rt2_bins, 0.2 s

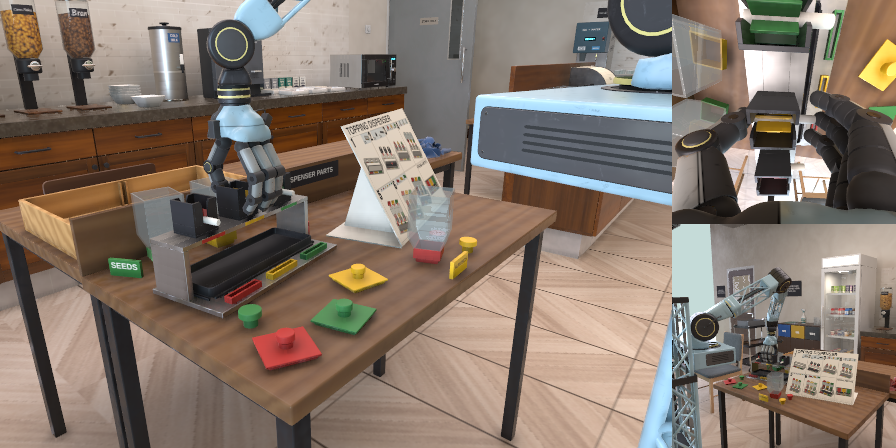R 662 295 153, -2 0 -100, -93 -37 2, 82, tips 0 -54 176, 30 42 178, 0 51 178, -30 42 178. Base. Camera -181 686 409, 76 -56 -33, -59 -80 -1

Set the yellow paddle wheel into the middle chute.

0 128 128 124 128 128 128 143 128 128 128 128 128 128 128 128 128 128 128 128 128 128 128
